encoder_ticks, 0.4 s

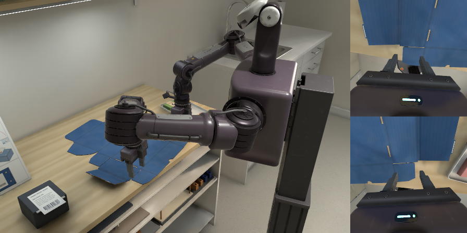R joints 103 61 -117 118 -70 0 155, 406 -240 53, 1 7 -100, -15 -99 -8, 59. L joints 99 31 -112 102 -67 6 153, 457 97 52, -1 -8 -100, -14 -99 8, 60. Torso joints 740. Base. Camera -35 983 850, 31 -81 -49, -93 -36 1
3223,2737,719,3395,1257,2049,3808,59,3175,2402,774,3214,1283,2115,3783,60,740,0,0,2048

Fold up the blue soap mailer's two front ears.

3156,2718,703,3381,1314,1995,3804,59,3120,2388,758,3200,1319,2067,3780,60,740,0,0,2048
